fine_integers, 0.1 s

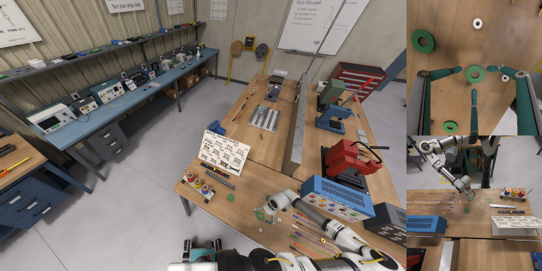R 300 -436 35, 0 0 -100, -76 64 0, 70, tips 0 -41 199, 36 21 199, -36 21 199. Base. Camera 54 -14 1136, 69 -1 -73, -2 -100 -1
30049,-43586,3499,-13234,28464,16,7033,0,-4118,19936,3626,2054,19891,-3627,2087,19921,0,0,0

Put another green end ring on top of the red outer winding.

29951,-43513,1768,-13236,28470,12,7064,0,-4096,19934,3653,2072,19895,-3651,2112,19925,5,8,1
